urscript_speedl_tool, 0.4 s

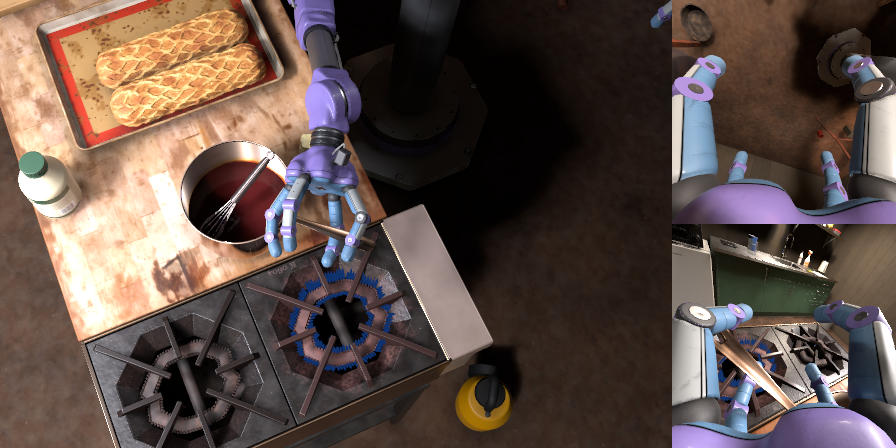R -12 1320 456, -14 18 -97, -88 43 21, 119, tips 0 -71 179, 68 0 180, -2 68 180, -65 -1 181. L 741 1251 899, 0 100 0, -99 0 -10, 195, tips 0 110 179, 110 0 179, 0 -110 179, -110 0 179. Camera 1494, 2 93 36, 100 -2 0

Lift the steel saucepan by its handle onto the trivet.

speedl(in_tool([-0.011, 0.000, -0.121, 0.01, 0.00, 0.00]), a=5) # right
rq_move(86) # right
set_thumb([0.000, 0.000, 0.000]) # right
set_index([0.000, 0.000, 0.000]) # right
set_middle([0.000, 0.000, 0.000]) # right
set_ring([0.000, 0.000, 0.000]) # right
speedl(in_tool([0.000, 0.000, 0.000, 0.00, 0.00, 0.00]), a=5) # left
rq_move(0) # left
set_thumb([0.000, 0.000, 0.000]) # left
set_index([0.000, 0.000, 0.000]) # left
set_middle([0.000, 0.000, 0.000]) # left
set_ring([0.000, 0.000, 0.000]) # left
